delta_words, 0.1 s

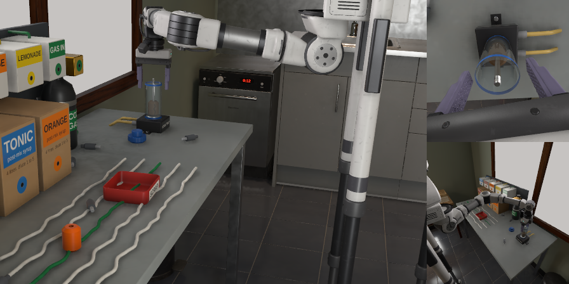R -183 396 1850, 0 100 -1, -100 0 9, 78. Base. Camera 547, 1 30 95, 100 -4 0

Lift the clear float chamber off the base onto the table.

R down 6 near 1 tipaway 0 B500500500
